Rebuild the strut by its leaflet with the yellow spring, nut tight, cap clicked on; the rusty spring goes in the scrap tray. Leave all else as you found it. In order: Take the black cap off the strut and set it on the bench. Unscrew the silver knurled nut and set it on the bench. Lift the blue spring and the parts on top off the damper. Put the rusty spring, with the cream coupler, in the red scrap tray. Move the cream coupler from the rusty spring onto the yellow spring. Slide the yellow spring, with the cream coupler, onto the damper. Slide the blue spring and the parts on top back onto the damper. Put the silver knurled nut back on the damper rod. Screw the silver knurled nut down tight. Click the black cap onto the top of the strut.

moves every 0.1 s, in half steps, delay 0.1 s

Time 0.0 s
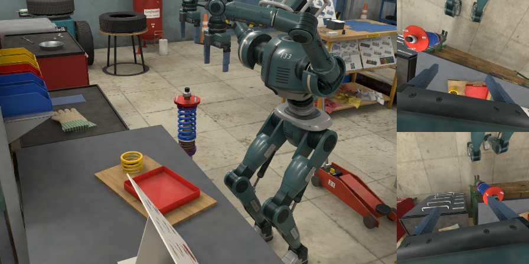C526 R490608718500600499553499415110e528572780 L516610619499600501553501415110e587570601

hold
B501502497
B504506491
B509513482
B514519472
B518524464
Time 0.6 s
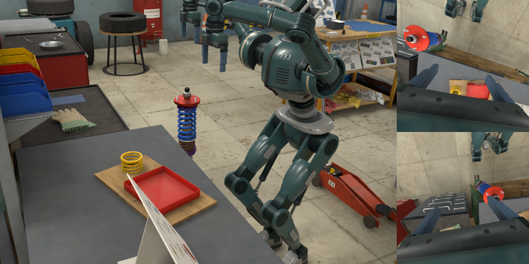C526 R491608718500600499548499412110e533572778 L512610618499600501548501412110e582570596

B520528459
B522531455
B524532452
B524533451
B523532453
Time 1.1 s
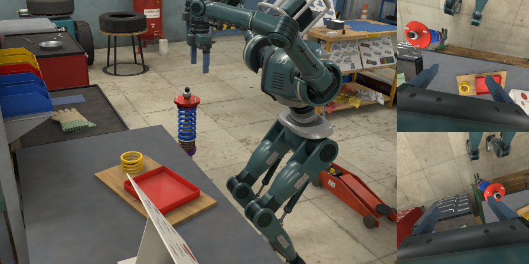C526 R494608717500600499534499406110e543572771 L499610615500600501534501406110e567570584

B522529456
B520526461
B516522467
B512517474
B508511483
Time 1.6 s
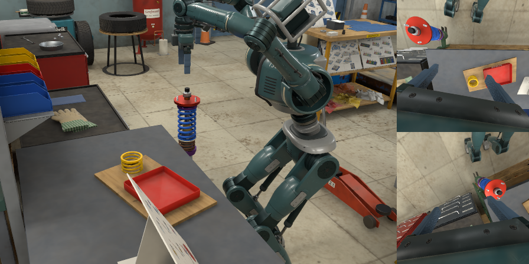C526 R496609716500600499519499402110e554572761 L486610615500600501520501402110e547570573

B503505493
hold
hold
hold
hold
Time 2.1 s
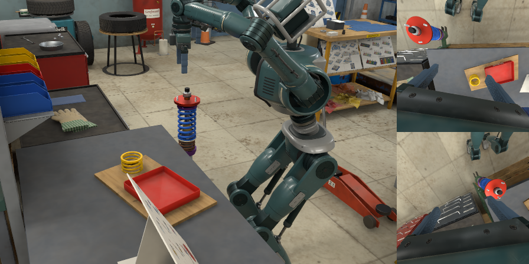C526 R497608716500600499517499402110e556572759 L484610615500600501518501402110e543570571

hold
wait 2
L500502506503498500500
L502504514507496499500
L502508524514494498500
L503510537519490497500
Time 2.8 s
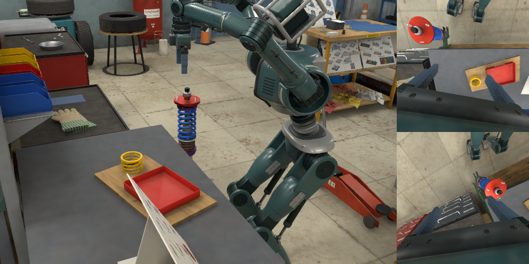C526 R497608716500600499517499402110e556572759 L484610616500600503519503402110e543570571

L504510549526486496500
L506508560532482494500e495510488
L508504569538476489500e494512487
L512500576544472484500e491516484
L516490584549466477500
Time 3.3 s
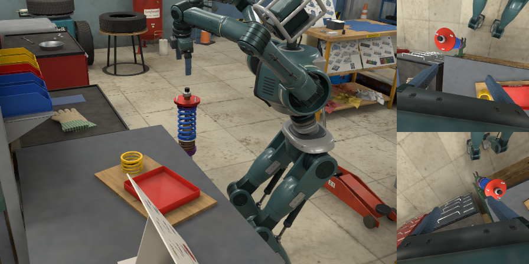C526 R497608716500600499517499402110e556571759 L486613631503595530535527410110e541573568

L517478588552462472500
L517464588556458464500
L517450585559454452500
L513436578560452441500
L506424566561452430500
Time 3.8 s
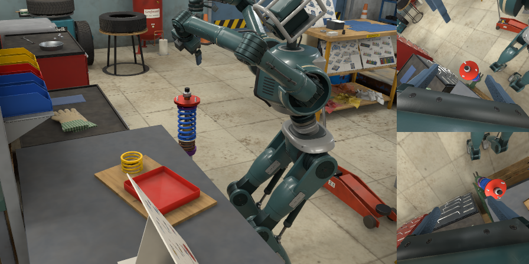C526 R497608716500600499517499402110e556571759 L490605654508567574574546451110e538580562

L496416551563452420500
L486414533561452411500
L473416515559454403500
L463424500558458398500
L456438485555462398500
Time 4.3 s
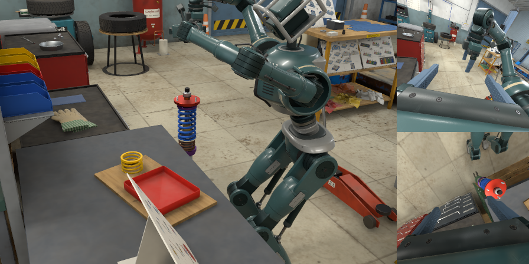C526 R497608716500600499517499402110e556571759 L487583666497510599599484505110e537589555

L451456473554464400500
L449474464551466402500
L451496458548468402500
L457516455545470402500
L464536452544470403500e508524478
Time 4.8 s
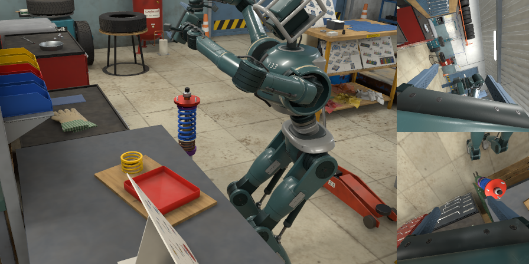C526 R497608716500600499517499402110e556571759 L474572658457482589539408500110e537597548

L472556448541470403500e509524477
L485570448538468405500e509526477
L499584449533468409500
L513594450530466412500
L527598451524466414500
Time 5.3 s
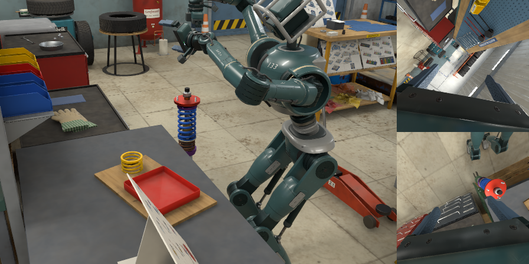C526 R497609716500600499517499402110e556572759 L469589644427506568457418461110e540604542

L541598450521466419500e511518483
L551598449515464425500e508522485
L558594448509464430500e510520484
L567586449505464435500e510516487
L571578448501464442500e510516487
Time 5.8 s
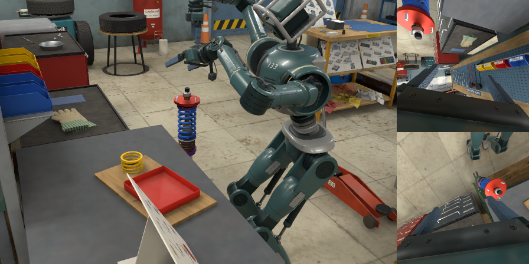C526 R497609716500600499517499402110e556572759 L481616630429551548434474430110e543609536

L571570448496466449500e510514487
L571560451494468455500e508512491
L569550452492472460500e509510489
L562542453489474465500e508506491
L556534458488476471500e505506493
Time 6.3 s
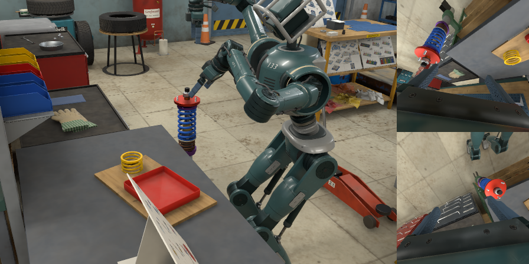C526 R497608716500600499517499402110e556572759 L501634617449581528453501412110e546613533

L550526463491480477500e505510496
L541520468490484482500e505508493
L532516473490488485500e502506496
L523510481492490488500
L515506487496494493500
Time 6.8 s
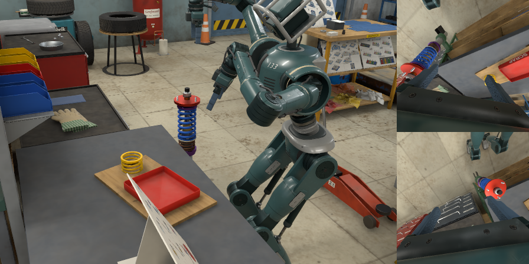C526 R497608716500600499517499402110e556572759 L515642606465593511471501404110e548615531

L508504494497498497500
L503502497
hold
hold
R500500500500500500460 L498506507501500502495
R500500500500500500460 L496518517504504505500
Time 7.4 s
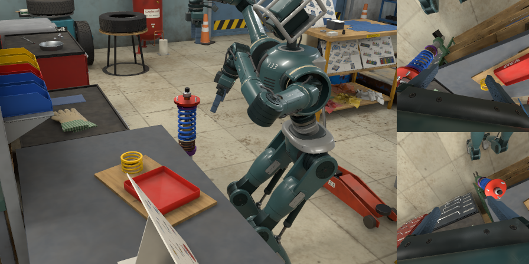C526 R497608716500600499517499402110e556572759 L516643605467594509473500404110e548615531

R500500500500500500460 L493534529505508509500
R500500500500500500460 L492550541506510513500
R500500500500500500460 L490564553509512516500
R500500500500500500461 L488572563511516519500
L489574567512516521500
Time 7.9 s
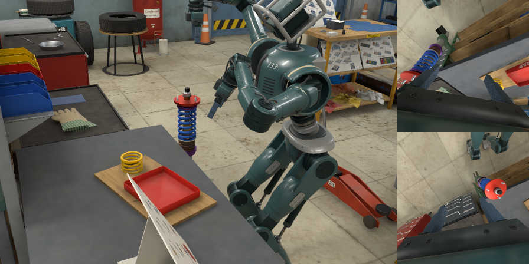C526 R497608716500600499517499402072e556572759 L514654614459590516466501406105e545622533

L489576567512516521500
L489576567513516518500
L487574568513516518500
L486574567512516521500
L487576566512516521500
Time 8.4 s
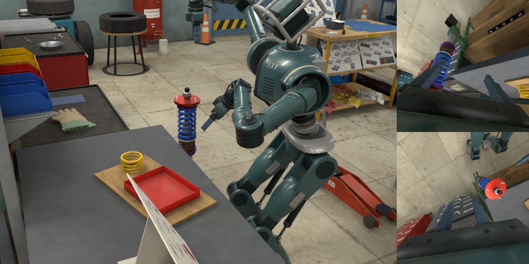C526 R497608716500600499517499402042e556572759 L510675633447579532451503413105e539640541

L489576567512516521500e505566527
L489572564512516521500
L490564556510514518500
L492556546507512515500
L494538534506508510500
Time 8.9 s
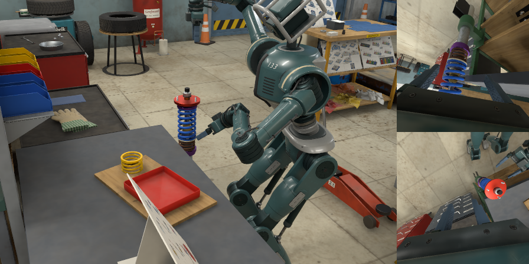C526 R497608716500600499517499402042e556571759 L507695650440564548439502421105e541659549

L496524519504504507500
L496512508501502504500
hold
hold
hold
hold
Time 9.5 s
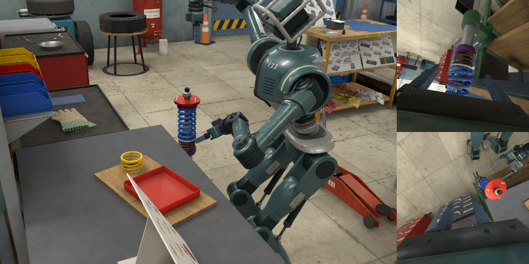C526 R497608716500600499517499402042e556571759 L506701656438559552435500424105e543664552

hold
L497500500
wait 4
R498502501498500501500
R498506504497500503500
R498510504495500504500
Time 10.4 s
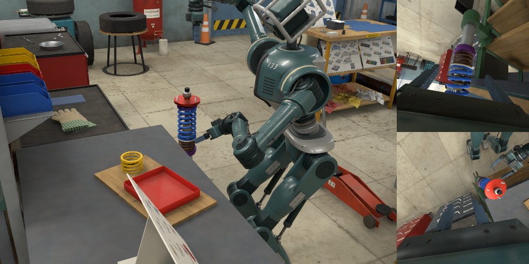C526 R497609716500600499517499402042e556572760 L506701655438559552435500424105e542664552

R497514505491500505500
R495518507488500508500
R494520505486498509500
R494524502485498510500e515536530
R493528501482500513500e517542533
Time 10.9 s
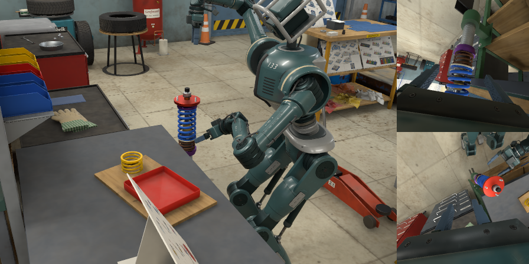C526 R496613717494599490518491402042e558578766 L506701656438559552435500424105e542664552

R493528498480500514500e515552537
R493530495478500514500e513562537
R494530492475500513500e508570535
R494530490471504512500e507578533
R492530488468510506500e505584530
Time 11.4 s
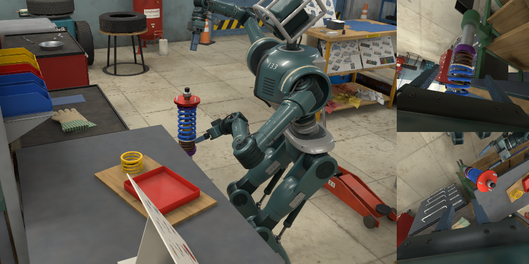C526 R494621716482594470520474406042e561594775 L506701656438559552435500424105e542664552

R491528489469516500500e497582521
R492528491469520492500e492582515
R494526490473520484500e484574509
R491526486476520478500e474562501
R491528484478520474500e471556496
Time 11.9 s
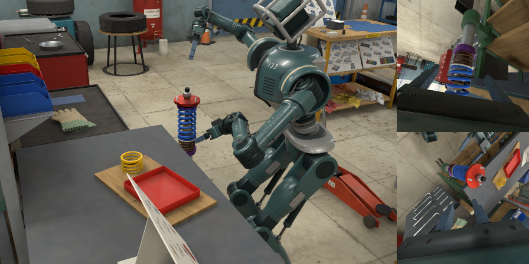C526 R492628714478582447505447415042e560616781 L506701656438559552435500424105e543664552

R491526477481518471500e464554491 Le503498500
R490524467485514470500e452548486 L500500500
R491520455488512471500e448540481
R493516448492508472500e444530477
R495512444498506473500e440522472
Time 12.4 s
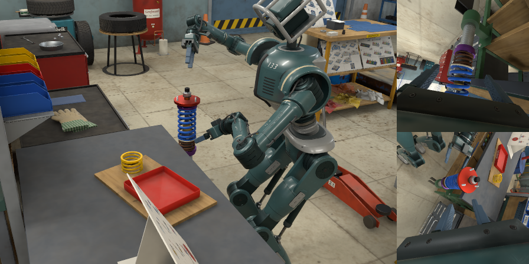C526 R489635706491577437476437426042e548630777 L506701655438559552435500424105e543664552

R497510440504506473500e435512466
R498508439508504475500e435498463
R501504439512502480500e435486460
R502502441517504483500e440480459
R503500445521506485500e443472457
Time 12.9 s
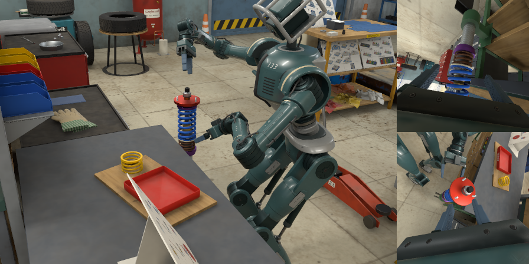C526 R489638689507580441459448425042e530632768 L506701655438559552435500424105e542664552

R504498449522506486500e450462459
R505498456525506492500e454458458
R505498462527508495500e462452459 Le502500499
R504498468527510498500e468446459
R501496476527512501500e475446461
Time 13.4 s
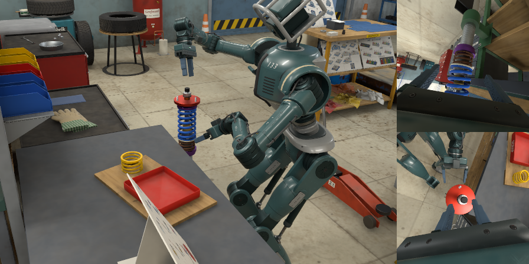C526 R490638676513591460449472419042e517621756 L506701655438559552435500424105e543664552

R499494480527512504500e479450463 Le496492498
R498494486527512504500e483452465
R498494491525512505500e490452469
R498492494521512506500e495458475
R497492497519512507500e496462477
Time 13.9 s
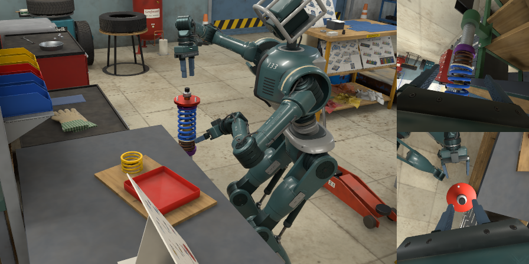C526 R490636671507599486439493421042e511605744 L506701655438559552435500424105e542663552

R496494498516512507500e499466480
R496494498514510507500
R496494501510508505500e502476487
R498496501508504504500
R498498501504502502500
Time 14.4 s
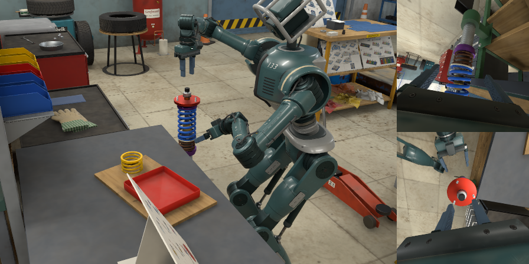C526 R489635670501600498433499426042e511598740 L506701655438559552435500424105e542664552

R500500500
hold
hold
hold
R498506501
R500512503
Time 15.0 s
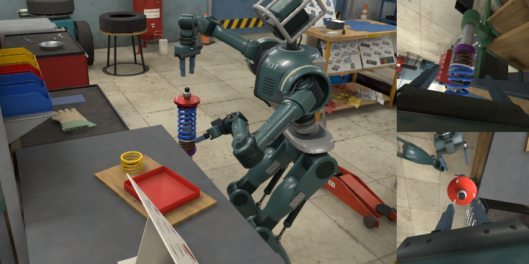C526 R489634670500600500432500427042e511597740 L506701655438559552435500424105e542663552

R501524504
R501536504
R501544504
R501548504
R500544503
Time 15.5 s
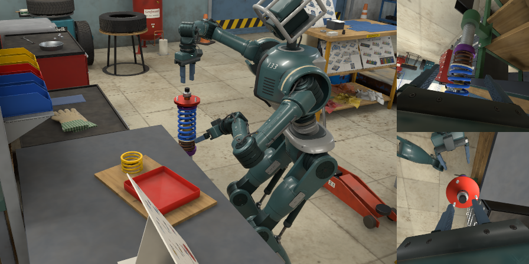C526 R489643672500600500432500427042e511601742 L506701655438559552435500424105e542663552

R500538503
R501530502
R502524499
R499516498
R500510500
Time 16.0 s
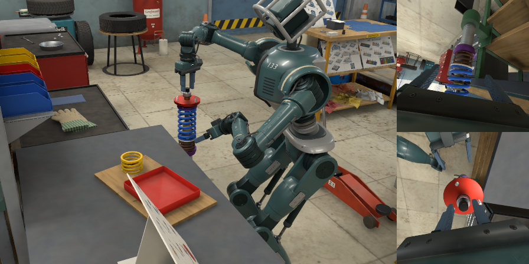C526 R489652672500600500432500427042e510606743 L506701655438559552435500424105e542663552

hold
hold
hold
R500500500500500500468
hold
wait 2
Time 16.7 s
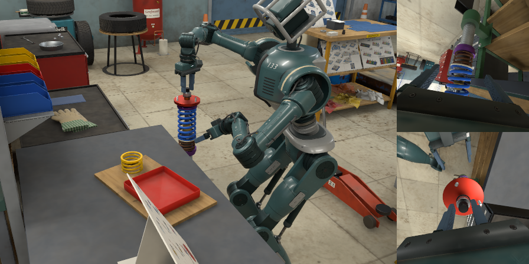C526 R489653672500600500432500427032e510606744 L506701655438559552435500424105e542663552

hold
hold
R501496502
R501490502e503490500
R495472494e499480490
R483450480
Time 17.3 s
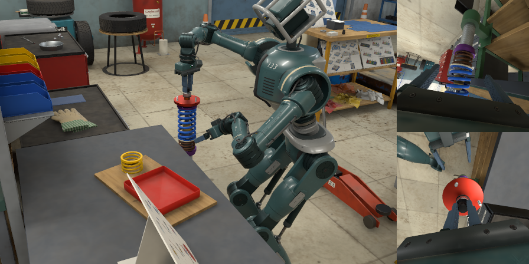C526 R489653672500600500432500427019e510606744 L506701655438559552435500424105e542664552

R463456456
R444484434
R435516424
R434538425
R441556430500500503500
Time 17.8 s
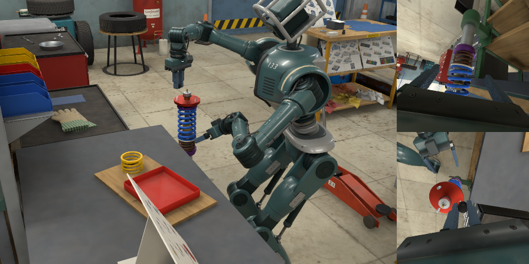C526 R478646659501600500432501427019e504602728 L506701655438559552435500424105e542663552

R448572439
R454582445
R456586448
R463592456
R472600466
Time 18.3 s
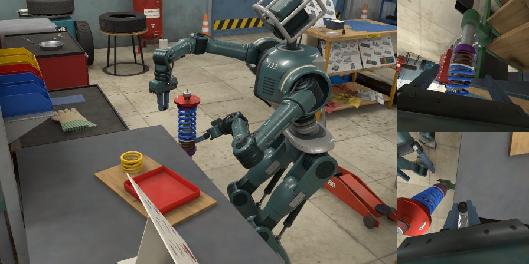C526 R464666642501600500432501427019e499612708 L506701656438559552435500424105e542663552

R482604481
R492602494
R499584498
R500550500
R500524500
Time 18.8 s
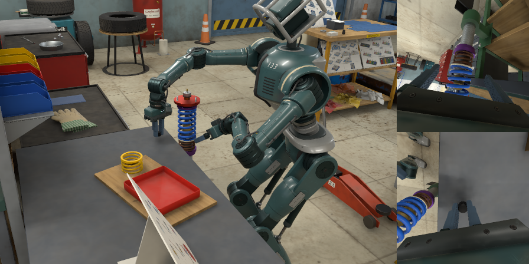C526 R459692637500600500431500427019e498626700 L506701656438559552435500424105e542663552

R500514500
R500508500
hold
hold
R500502500
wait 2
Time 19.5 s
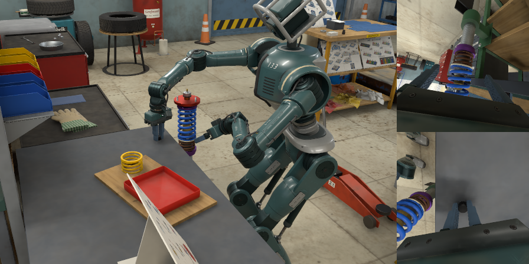C526 R459695637500600500432500427019e498627700 L506701655438559552435500424105e542663552

hold
R500500500
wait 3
R500500500500500500522
R500504500
R500506500
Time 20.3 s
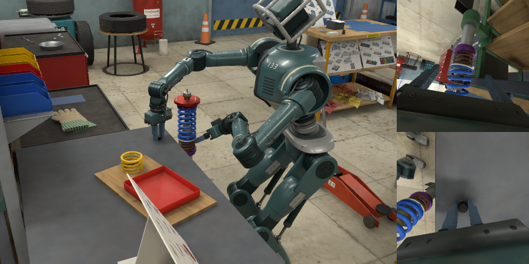C526 R459695637500600500431500427028e498627700 L506701655438559552435500424105e542663552

hold
R501506502
hold
R501504502
R501502502
R501496502
R501484502
R500466500500504500500
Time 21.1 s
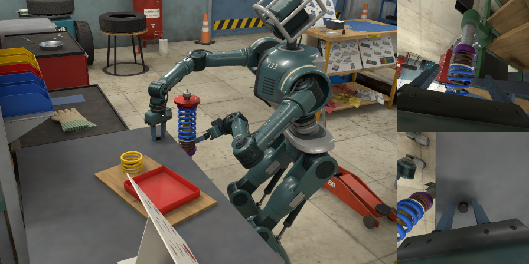C526 R459694637500600500431500427041e498627700 L506701655438559552435500424105e542663552

R500446500500520500500
R500428500500542500500
R504418505500566500500
R508418509500584500500
R514422517498590501500
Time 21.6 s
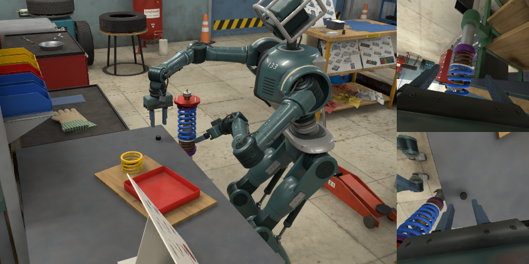C526 R460676638500600500409500459041e498619702 L506701655438559552435500424105e542663552

R519424523498590501500
R525428529500590500500
R527432535500592500500
R531434539500592500500e515454545
R536438543499592498500e519454550
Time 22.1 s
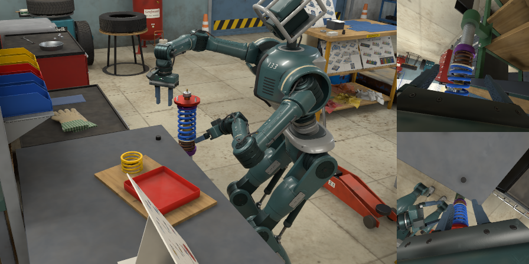C526 R466656645499600500410499543041e499607711 L506701655438559552435500424105e542663552

R540448547499592498500
R545460553500592500500
R549474558500590500500
R550486562500590500500
R551498564500592500500
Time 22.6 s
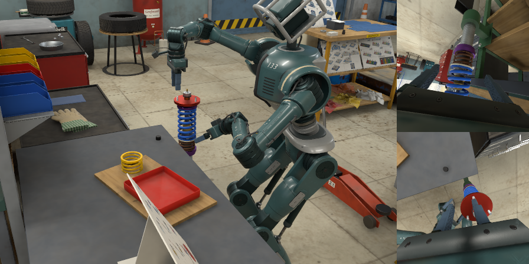C526 R479645660499600500475500597041e506598727 L506701655438559552435500424105e542663552

R550510560499592498500e534490565
R537528544499590498500
R523542527500586500500
R510544512500570500500
R503538503500550500500
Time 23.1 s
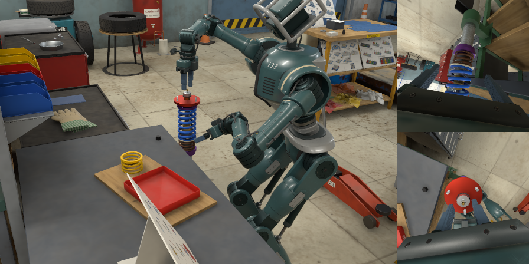C526 R489651672499600500555500583041e513597743 L506701655438559552435500424105e542663552

R500532500500526500500
R500524500
R500516500
R498510501
hold
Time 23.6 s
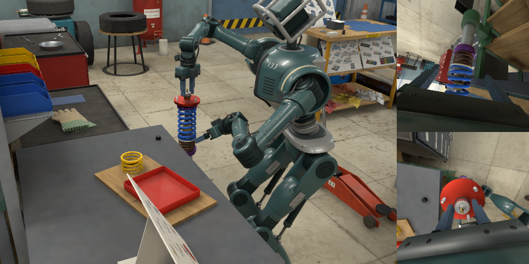C526 R489658672499600500568500573041e512599743 L506701655438559552435500424105e542663552

hold
R500500500500500500479
hold
hold
hold
